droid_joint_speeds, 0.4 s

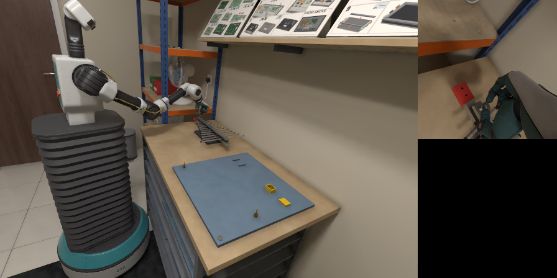R joints 55 -13 63 -1 -79 -10, 693 -80 97, 0 -1 -100, 95 30 0, 5, tips 18 32 107, 19 59 108, 7 44 65, -10 43 58, -22 41 52. Torso joints 329. Base. Camera -132 -1132 542, 60 68 -42, 77 -63 9

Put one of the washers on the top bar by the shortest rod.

[-0.04, 0.00, -0.02, 0.00, 0.06, -0.01, 1.00, 0.000, 0.000, 0.000, 0.000, 0.000, 0.000, 0.000, 0.000, 0.000, 0.000, 0.000, 0.000, 0.000, 0.000, 0.000, 0.000, 0.000, 0.000, 0.000]
